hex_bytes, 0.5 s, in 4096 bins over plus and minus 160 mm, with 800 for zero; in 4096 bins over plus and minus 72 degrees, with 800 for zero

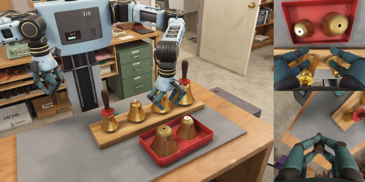R -334 350 670, 0 100 0, 94 0 -33, 0, tips 20 -3 129, 19 6 130, -19 4 130, -19 -5 130. L 85 456 679, -1 100 1, -89 -1 -46, 46, tips 19 31 115, 19 -31 115, -19 -31 115, -19 31 115. Base. Camera 599, -3 49 87, 100 6 0

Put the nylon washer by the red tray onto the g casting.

800800800800800800FF28008008008008008008008008008008008009055EE90380080080096E800800800800800800800800800800800800800800800
